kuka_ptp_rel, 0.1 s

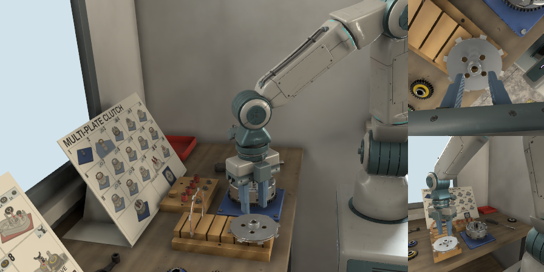R joints -89 15 -55 118 14 55 71, 363 251 926, -1 -2 -100, -72 -70 2, 36. Torso joints 413. Base. Camera 230 1056 1402, 27 -90 -35, -96 -26 -6

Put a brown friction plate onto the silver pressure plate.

PTP_REL {A1 3.84, A2 -0.16, A3 4.34, A4 -0.19, A5 -1.01, A6 -0.05, A7 1.15}
SET_torso({t1 1.1})
